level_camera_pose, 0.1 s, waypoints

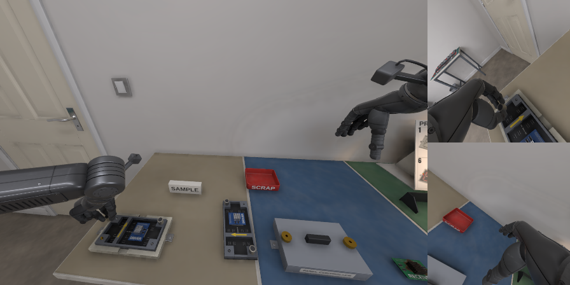R 369 188 334, 0 100 0, 10 0 100, 96, tips 15 -12 123, 21 106 124, 4 106 125, -13 107 122, -28 104 102. L -331 407 282, 0 100 2, 97 0 -24, 10, tips 15 -32 124, 23 -58 125, 6 -56 125, -10 -43 56, -22 -42 51. Base. Camera 498, -1 48 88, 100 2 0
R592547333500600500510500600096t500500500i500500500m500500500r500500500l500500500 L417602320500600502597500476010t500500500i500500500m500500500r500500500l500500500 B500500500

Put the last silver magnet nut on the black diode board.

L414604315500600500599500512000t500489497i499506498m501505498l501500500
